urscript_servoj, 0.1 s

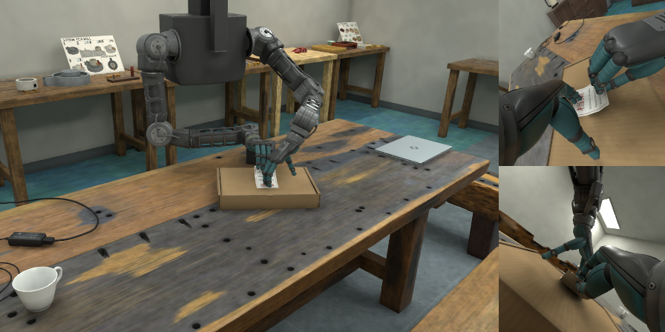R joints 8 7 -62 96 -74 -85 80, 471 -18 89, 66 -33 -67, 66 -17 73, 0, tips 15 42 123, 21 54 124, 4 51 125, -12 50 121. L joints 53 16 -63 71 75 -73 -53, 543 -2 75, 1 14 -99, 11 99 14, 96, tips 15 10 124, 21 -104 125, 5 -104 125, -12 -105 121. Torso joints 339. Base. Camera 1699 -916 711, -77 52 -38, 55 83 3
servoj([0.1440, 0.1209, -1.0860, 1.6759, -1.2866, -1.4767, 1.3879]) # right
rq_move(255) # right
set_thumb([0.015, 0.042, 0.123]) # right
set_index([0.021, 0.054, 0.124]) # right
set_middle([0.004, 0.051, 0.125]) # right
set_ring([-0.012, 0.050, 0.121]) # right
servoj([0.9335, 0.2758, -1.0962, 1.2393, 1.3137, -1.2782, -0.9271]) # left
rq_move(0) # left
set_thumb([0.015, 0.010, 0.124]) # left
set_index([0.021, -0.104, 0.125]) # left
set_middle([0.005, -0.104, 0.125]) # left
set_ring([-0.012, -0.105, 0.121]) # left
set_torso([0.339])
set_base([0.000, 0.000, 0.0000])

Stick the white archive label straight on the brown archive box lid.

servoj([0.1431, 0.1210, -1.0865, 1.6772, -1.2866, -1.4773, 1.3872]) # right
set_thumb([0.015, 0.049, 0.121]) # right
set_index([0.020, 0.047, 0.121]) # right
set_middle([0.004, 0.047, 0.123]) # right
servoj([0.9238, 0.2753, -1.0998, 1.2328, 1.3091, -1.2693, -0.9348]) # left
rq_move(1) # left
set_thumb([0.016, 0.010, 0.124]) # left
set_base([0.000, 0.000, -0.0001])
